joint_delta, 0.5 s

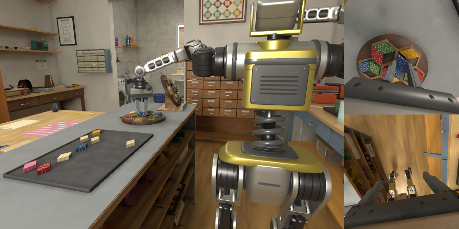R joints 128 29 -101 98 -56 93 -113, 394 -89 295, 0 0 -100, 0 -100 0, 110. L joints 103 15 107 96 78 69 111, 270 581 63, 0 0 -100, -60 80 0, 29. Torso joints 419. Base. Camera -755 106 313, 93 28 -24, 29 -96 -1

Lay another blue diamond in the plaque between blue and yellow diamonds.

L482511519488515486498491 B500500500
